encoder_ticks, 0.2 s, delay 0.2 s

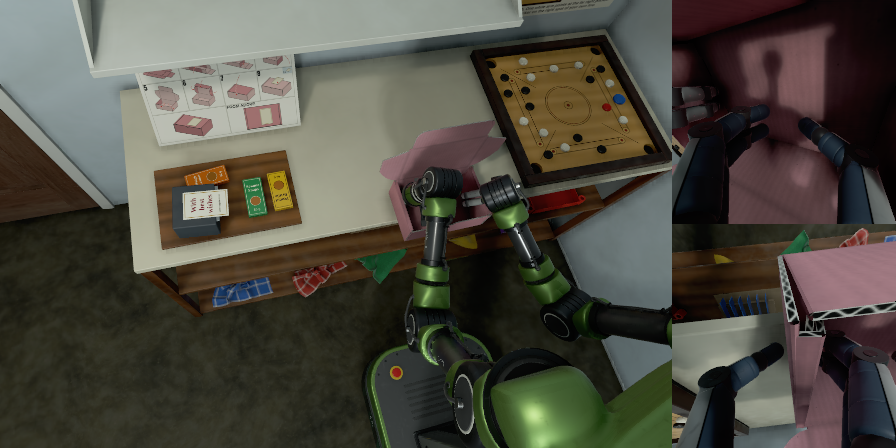R joints -21 12 104 -43 -107 -77, 565 -118 785, 34 6 -94, -1 100 6, 22, tips 0 -9 140, 12 30 146, -12 29 147. L joints -17 18 97 -16 -104 -86, 582 35 790, 13 -47 -87, 25 87 -43, 30, tips 0 24 146, 12 -23 146, -12 -23 147. Torso joints 505. Base. Camera 166 510 1900, 34 -17 -93, -24 -97 9
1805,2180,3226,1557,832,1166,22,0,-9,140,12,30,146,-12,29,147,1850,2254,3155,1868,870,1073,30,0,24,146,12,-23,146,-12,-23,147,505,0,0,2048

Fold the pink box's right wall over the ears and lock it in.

1830,2172,3235,1578,842,1156,0,0,-6,138,12,12,141,-12,8,140,1852,2250,3140,1870,879,1076,58,0,51,148,12,-23,146,-12,-23,147,504,0,0,2048
